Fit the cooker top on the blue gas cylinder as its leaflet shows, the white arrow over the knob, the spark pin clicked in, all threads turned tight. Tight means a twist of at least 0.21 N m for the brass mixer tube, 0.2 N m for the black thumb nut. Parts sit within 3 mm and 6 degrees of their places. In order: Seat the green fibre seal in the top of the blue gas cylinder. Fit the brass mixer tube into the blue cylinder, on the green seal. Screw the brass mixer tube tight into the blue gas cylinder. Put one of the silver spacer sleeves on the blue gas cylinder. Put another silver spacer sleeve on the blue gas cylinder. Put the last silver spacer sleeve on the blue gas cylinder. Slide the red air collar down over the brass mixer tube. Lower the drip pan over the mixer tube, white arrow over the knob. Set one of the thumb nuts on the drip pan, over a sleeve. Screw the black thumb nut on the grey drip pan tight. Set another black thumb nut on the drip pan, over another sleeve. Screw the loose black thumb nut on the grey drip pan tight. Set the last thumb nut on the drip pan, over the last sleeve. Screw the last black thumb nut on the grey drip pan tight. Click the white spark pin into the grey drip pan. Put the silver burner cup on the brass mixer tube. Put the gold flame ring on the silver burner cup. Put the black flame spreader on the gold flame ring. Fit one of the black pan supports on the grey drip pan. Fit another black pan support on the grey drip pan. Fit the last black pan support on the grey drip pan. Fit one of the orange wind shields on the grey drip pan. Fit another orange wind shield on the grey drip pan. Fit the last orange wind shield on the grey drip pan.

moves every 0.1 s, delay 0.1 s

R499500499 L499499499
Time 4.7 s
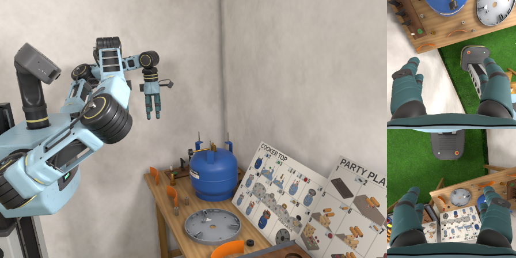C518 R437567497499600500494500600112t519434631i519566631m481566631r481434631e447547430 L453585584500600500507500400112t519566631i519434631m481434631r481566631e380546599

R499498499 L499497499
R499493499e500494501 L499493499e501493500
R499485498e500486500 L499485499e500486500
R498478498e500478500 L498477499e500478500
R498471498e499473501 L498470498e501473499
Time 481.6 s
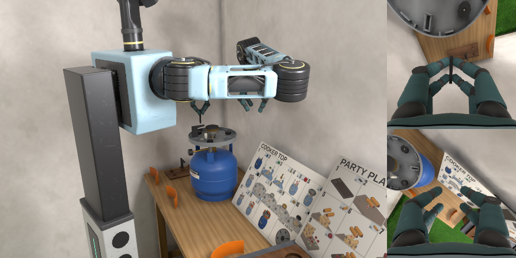C518 R553573543513596524587500450032t519476631i519524631m481524631r481476631e559535456 L505597629500600501400501493000t519508630i519491631m481491630r481507631e430532626

L529484450499517500500
L524494459499514500500
L516505472500510500500
L509511483500507500500
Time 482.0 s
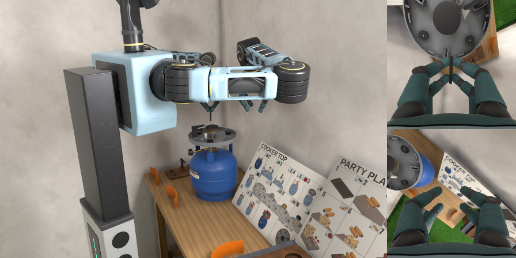C518 R553573543513596524587500450032t519476631i519524631m481524631r481476631e559536456 L515592614500600500401500512000t519508630i519492631m481491630r481507631e440530624

L503510492
hold
hold
hold
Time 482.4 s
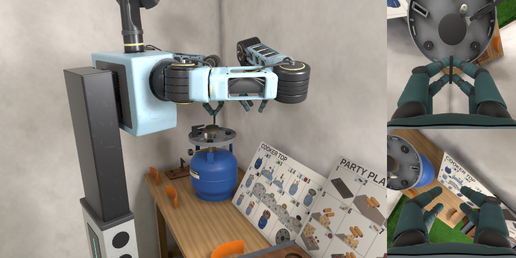C518 R553573543513596524587500450032t519476631i519524631m481524631r481476631e559536456 L517595611500600500401500516000t519508630i519492631m481491630r481507631e441531624

L499499499
L499499499500501500500
hold
hold
hold
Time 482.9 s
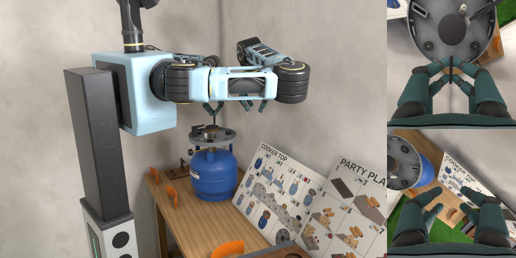C518 R553573543513596524587500450032t519476631i519524631m481524631r481476631e559536456 L517595611500600500401500517000t519508630i519492631m481491630r481507631e441531624

Li499523487m499523487r499478487
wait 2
L499503499500499500500
L499508499500498499500
L498511500500497499500
L498511500
L498509500500498500500
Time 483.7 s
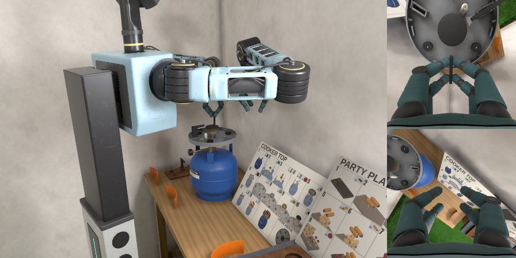C518 R553573543513596524587500450032t519476631i519524631m481524631r481476631e559536456 L517597611501600500401501515000t519508630i519492631m481491630r481507631e441533624

L498508499
L499508499
L499508499
L499509499
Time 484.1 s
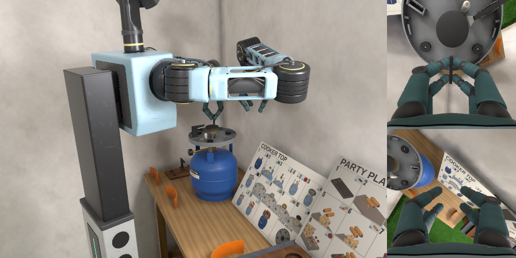C518 R553573543513596524587500450032t519476631i519524631m481524631r481476631e559536456 L517601611500600500401500514000t519508630i519492631m481491630r481507631e441534624

L499509499
hold
L499503499
hold
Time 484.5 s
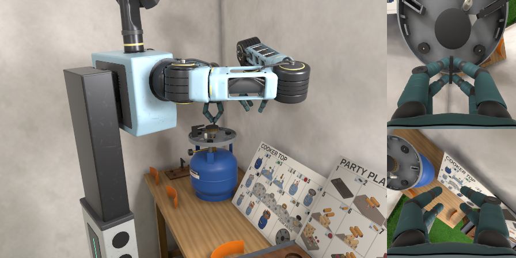C518 R553573543513596524587500450032t519476631i519524631m481524631r481476631e559536456 L517603611500600500401500514000t519508630i519492631m481491630r481507631e442535624

R499499499
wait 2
Lt500493497i499512494m499512494r499489494
Lt500501500i500500501m500500501r500501500
Lt500502500i500498500m500498500r500502500
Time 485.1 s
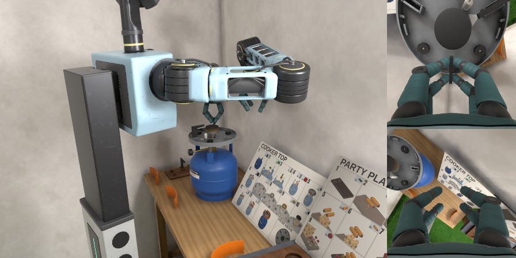C518 R553573543513596524587500450032t519476631i519524631m481524631r481476631e559536456 L517604611500600500401500514001t519508631i519491631m481491630r481508631e442535624

L499498499t500504500i500496500m500496500r500504500
L499492500t500508500i500492500m500492500r500509500
L499484500t500508500i500492500m500491500r500509500
L496477503t500505500i500494500m500495500r500506500
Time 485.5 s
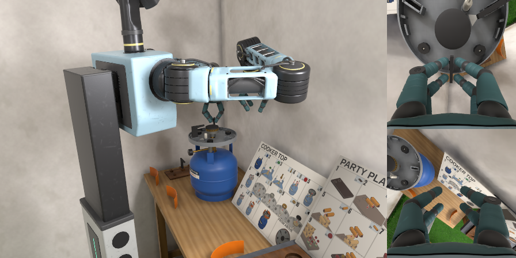C518 R553573543513596524587500450032t519476631i519524631m481524631r481476631e560536456 L517602611500600500401500514016t519516631i519484631m481484631r481515631e441534624

L491474507
L480480519i500499500
L468489530e466495508
L458503542e458498508
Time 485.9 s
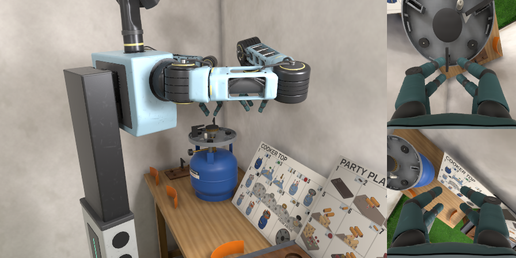C518 R553573543513596524587500450032t519476631i519524631m481524631r481476631e559536456 L512595616501600500401501514020t519518631i519482631m481482631r481518631e435532625

L452515547
L450525549500497500500
L451531549500493500500
L453537546500488500500
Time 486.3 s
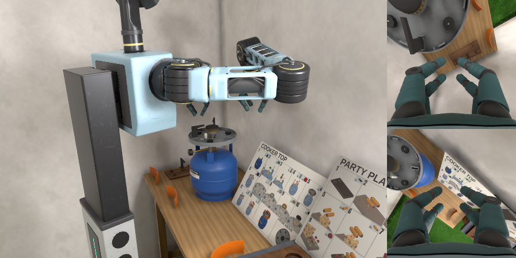C518 R553573543513596524587500450032t519476631i519524631m481524631r481476631e559536456 L495601631501600499401501511020t519518631i519482631m481482631r481518631e419534626

L456543543500484501500
L461551538501482501500
L466557534501480501500e491512498
L472563527501479500500e501515499
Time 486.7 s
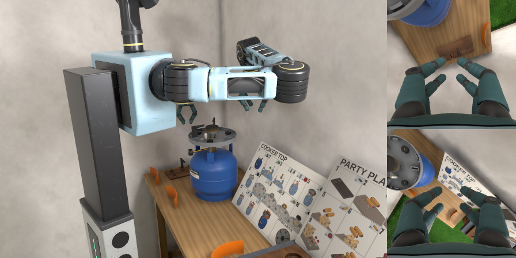C518 R553573543513596524587500450032t519476631i519524631m481524631r481476631e559536456 L483615643501600499400501495020t519518631i519482631m481482631r481518631e412537626

L477568521501479500500e509518499
L484570513501480500500e517522499
L490568508501483500500e523525498
L495561503501486500500e525525497
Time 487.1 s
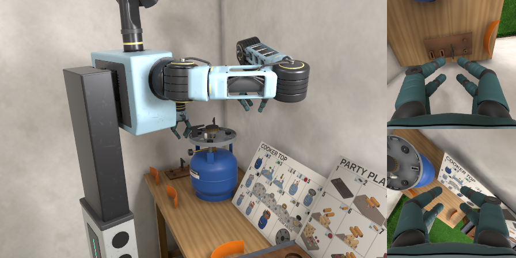C518 R553573543514596524587500450032t519476631i519524631m481524631r481476631e559535456 L475637650500600499404500472020t519518631i519482631m481482631r481518631e413543625

L499551500501489499500
L500538498501493499500
L501527498501496499500
L501515498
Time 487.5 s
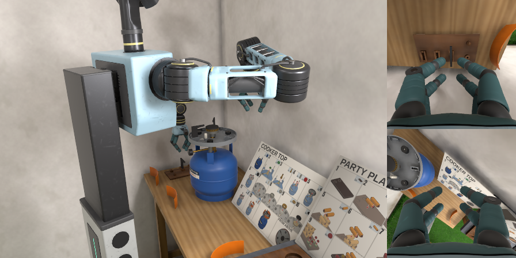C518 R553573543513596524587500450032t519476631i519524631m481524631r481476631e559535456 L474655651500600500408500460020t519518631i519482631m481482631r481518631e421552624

hold
L500501498500499500500
hold
hold
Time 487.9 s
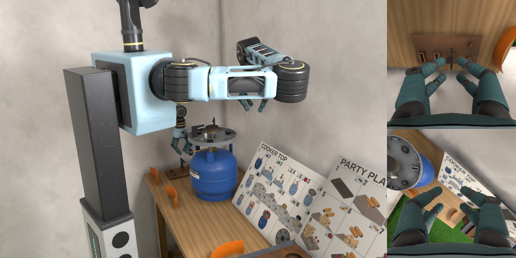C518 R553573543513596524587500450032t519476631i519524631m481524631r481476631e559535456 L475657651500600500409500459020t519518631i519482631m481482631r481518631e422553624

L500499499
hold
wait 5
L499504499
L499508499
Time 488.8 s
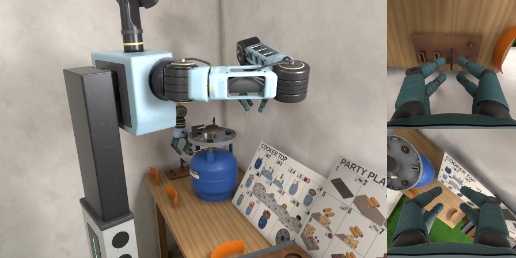C518 R553573543513596524587500450032t519476631i519524631m481524631r481476631e559535456 L475657651500600500409500459020t519518631i519482631m481482631r481518631e422553624

L499514499501501500500
L500517499
L500521498
L500522498
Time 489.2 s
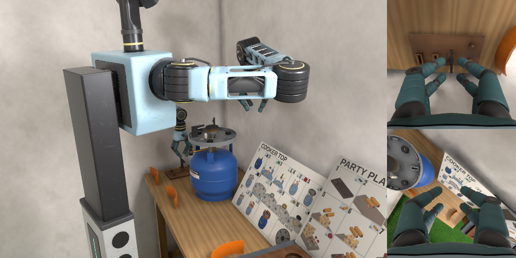C518 R553573543513596524587500450032t519476631i519524631m481524631r481476631e559535456 L475663651500600500409500460020t519518631i519482631m481482631r481518631e425556623

L500519498
L500515499
L499510499
L499506499
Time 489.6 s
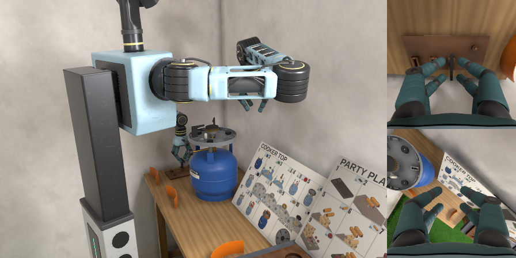C518 R553573543513596524587500450032t519476631i519524631m481524631r481476631e559535456 L475669651500600500408500460020t519518631i519482631m481482631r481518631e428560621

hold
hold
L500499499
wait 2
Lt500496500i500505500m500504500r500495500
hold
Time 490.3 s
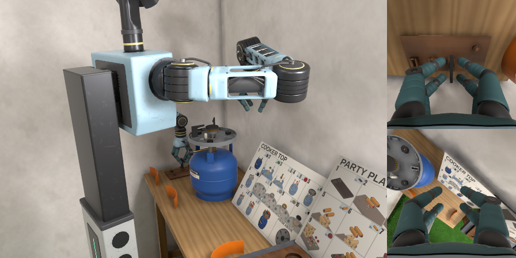C518 R553573543513596524587500450032t519476631i519524631m481524631r481476631e559535456 L475670651500600500408500460020t519518631i519482631m481482631r481518631e428561620

Lt500496500i500505500m500504500r500495500
Lt500496500i500506500m500504500r500495500
Lt500496500i500505500m500504500r500495500
Lt500496500i500505500m500504500r500495500
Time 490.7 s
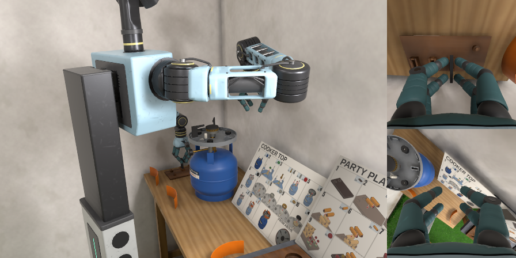C518 R553573543513596524587500450032t519476631i519524631m481524631r481476631e559535456 L475670651500600500408500460007t519512631i519489631m481487631r481511631e428561620

Lt500496500i500506500m500504500r500495500
Lt500496500i500501500m500504500r500495500
Lt500499500i500503499m500501500r500498499
Lt500494497i500512494m500510496r500489495
Lt500489494i500521489m500518491r500481490
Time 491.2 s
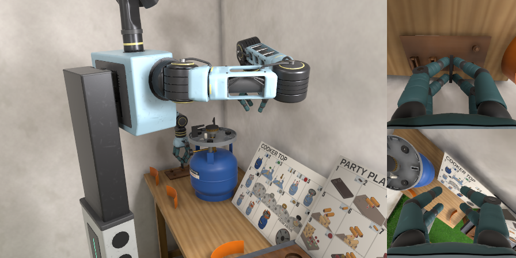C518 R553573543513596524587500450032t519476631i519524631m481524631r481476631e559535456 L475669651500600500408500460003t519509631i519490632m481489631r481508632e428561620

Lt500485492i500525485m500523487r500476486
L500496499i500524486
L499491499r500478487
L499485499
